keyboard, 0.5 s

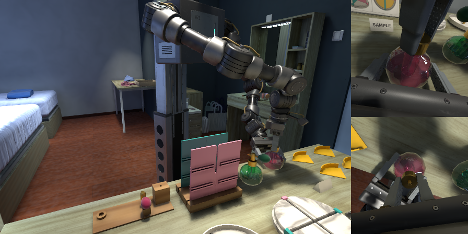R 420 366 752, -1 100 0, -53 0 -85, 30. L 420 428 752, 6 37 -93, -100 0 -6, 83. Base. Camera 462, 0 29 96, 100 1 0

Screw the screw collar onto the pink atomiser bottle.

R> f1 e61 x10 L> x10
